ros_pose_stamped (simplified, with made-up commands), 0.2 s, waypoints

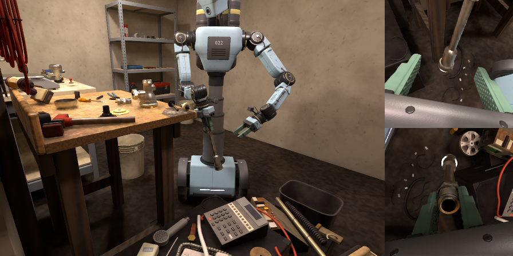R 418 -52 771, 7 28 -96, 72 65 24, 27. L 412 108 741, 20 -78 -59, -98 -17 -10, 76. Camera 1536 -90 1154, -95 -4 -32, -5 100 1
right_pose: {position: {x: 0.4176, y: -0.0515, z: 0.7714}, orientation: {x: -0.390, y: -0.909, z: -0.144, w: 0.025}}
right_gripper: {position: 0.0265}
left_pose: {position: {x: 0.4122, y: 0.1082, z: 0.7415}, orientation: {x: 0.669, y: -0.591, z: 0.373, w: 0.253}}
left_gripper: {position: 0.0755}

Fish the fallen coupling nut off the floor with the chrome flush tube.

right_pose: {position: {x: 0.4282, y: -0.0331, z: 0.8189}, orientation: {x: -0.240, y: -0.953, z: -0.187, w: 0.003}}
right_gripper: {position: 0.0000}
left_pose: {position: {x: 0.4232, y: 0.1020, z: 0.7606}, orientation: {x: 0.621, y: -0.568, z: 0.464, w: 0.278}}
left_gripper: {position: 0.0675}
